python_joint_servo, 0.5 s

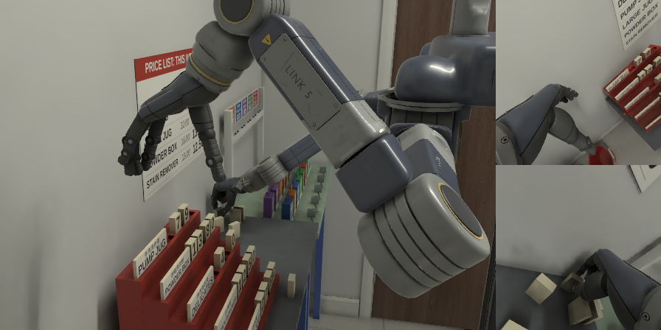R joints 42 73 -118 71 7 -42 103, 657 -274 42, 33 -8 -94, 91 -23 34, 3, tips 15 34 125, 15 62 126, 6 44 74, -10 40 66, -21 39 59. L joints 92 88 -44 104 92 -99 11, 373 418 411, 0 0 -100, -100 0 0, 96, tips 15 12 123, 21 -106 124, 4 -106 125, -13 -107 122, -28 -104 102. Torso joints 634. Base. Camera 44 961 610, 37 -88 -30, -92 -39 0
right.servo_j([0.727, 1.269, -2.066, 1.244, 0.115, -0.740, 1.799])
right.gripper.move(0.003)
right.move_thumb(0.015, 0.034, 0.125)
right.move_index(0.015, 0.062, 0.126)
right.move_middle(0.006, 0.044, 0.074)
right.move_ring(-0.010, 0.040, 0.066)
right.move_little(-0.021, 0.039, 0.059)
left.servo_j([1.609, 1.543, -0.770, 1.808, 1.610, -1.723, 0.195])
left.gripper.move(0.096)
left.move_thumb(0.015, 0.012, 0.123)
left.move_index(0.021, -0.106, 0.124)
left.move_middle(0.004, -0.106, 0.125)
left.move_ring(-0.013, -0.107, 0.122)
left.move_little(-0.028, -0.104, 0.102)
torso.move(0.634)
base.move(0.000, 0.000, 0.000)

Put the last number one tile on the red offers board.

right.servo_j([0.743, 1.332, -2.057, 1.320, 0.182, -0.784, 1.770])
right.gripper.move(0.000)
right.move_thumb(0.016, 0.042, 0.122)
right.move_index(0.016, 0.055, 0.123)
right.move_middle(0.006, 0.044, 0.069)
right.move_ring(-0.010, 0.040, 0.061)
right.move_little(-0.020, 0.039, 0.056)
left.servo_j([1.610, 1.543, -0.769, 1.808, 1.611, -1.723, 0.195])
